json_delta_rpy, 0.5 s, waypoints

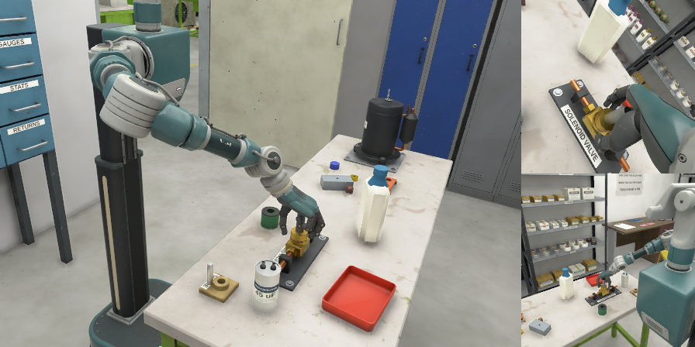R 589 -116 919, -1 1 -100, 90 43 -1, 53, tips 15 13 124, 24 81 126, 6 80 125, -10 40 66, -21 39 59. Base. Camera 854 -996 1525, -36 82 -44, 90 43 7

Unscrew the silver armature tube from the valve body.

{"arm": {"position": {"x": 2.0, "y": -0.2, "z": 1.1}, "rotation": {"roll": -0.5, "pitch": -0.2, "yaw": -50.7}, "thumb": {"thumb_x": 0.1, "thumb_y": -0.3, "thumb_z": 0.0}, "index": {"index_x": 0.0, "index_y": 0.8, "index_z": 0.0}, "middle": {"middle_x": -0.3, "middle_y": 0.4, "middle_z": -0.2}, "ring": {"ring_x": 0.0, "ring_y": 0.0, "ring_z": -0.6}, "little": {"little_x": 0.9, "little_y": 0.0, "little_z": -0.5}}, "base": {"forward": 0.1, "left": -0.1, "turn_left": 0.0}}
